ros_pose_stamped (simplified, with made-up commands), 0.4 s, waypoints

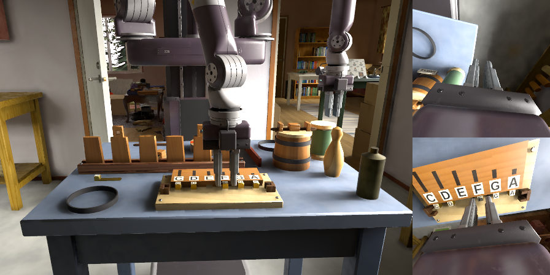R 476 25 43, 1 1 -100, 9 100 1, 22. L 149 441 110, 0 1 -100, 6 100 1, 16. Base. Camera 1037 -78 299, -96 11 -28, 11 99 -1
right_pose: {position: {x: 0.4758, y: 0.0253, z: 0.0427}, orientation: {x: 0.043, y: 0.999, z: 0.003, w: 0.007}}
right_gripper: {position: 0.0219}
left_pose: {position: {x: 0.1485, y: 0.4410, z: 0.1102}, orientation: {x: 0.031, y: 1.000, z: 0.004, w: 0.001}}
left_gripper: {position: 0.0159}
base: {forward: 0.0000, left: 0.0000, turn_left: 0.000}

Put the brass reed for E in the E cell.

right_pose: {position: {x: 0.4627, y: -0.0230, z: 0.0804}, orientation: {x: 0.163, y: 0.986, z: -0.014, w: 0.000}}
left_pose: {position: {x: 0.1486, y: 0.4409, z: 0.1102}, orientation: {x: 0.031, y: 1.000, z: 0.004, w: 0.001}}
base: {forward: 0.0002, left: -0.0001, turn_left: 0.000}
